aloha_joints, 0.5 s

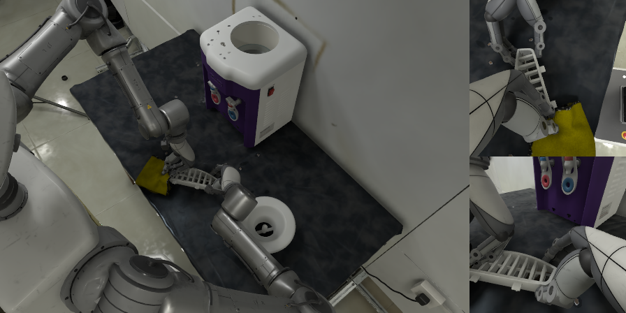R joints 33 48 -77 116 15 -32 86, 481 -27 28, -21 53 -82, 93 36 0, 38, tips 14 23 134, 25 79 135, 7 75 135, -11 70 131. L joints 87 40 -119 121 79 -39 48, 408 93 49, -55 32 -77, -42 69 59, 1, tips 16 -35 136, 25 -52 135, 7 -52 136, -11 -50 131. Torso joints 750. Base. Camera 100 -424 1088, 41 32 -85, 64 -77 1
[1.521, 0.703, -2.072, 2.107, 1.382, -0.673, 0.835, 0.01, 0.016, -0.035, 0.136, 0.025, -0.052, 0.135, 0.007, -0.052, 0.136, -0.011, -0.050, 0.131, 0.578, 0.837, -1.339, 2.023, 0.254, -0.554, 1.507, 0.36, 0.014, 0.023, 0.134, 0.025, 0.079, 0.135, 0.007, 0.075, 0.135, -0.011, 0.070, 0.131, 0.750, 0.000, 0.000, 0.000]

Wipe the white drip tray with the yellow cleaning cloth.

[1.550, 0.773, -2.067, 2.178, 1.369, -0.673, 0.837, 0.00, 0.021, -0.076, 0.117, 0.019, -0.031, 0.125, 0.005, -0.041, 0.130, -0.011, -0.051, 0.132, 0.579, 0.839, -1.341, 2.025, 0.255, -0.552, 1.504, 0.22, 0.010, 0.040, 0.130, 0.024, 0.067, 0.133, 0.007, 0.071, 0.134, -0.011, 0.071, 0.131, 0.750, 0.000, 0.000, 0.000]
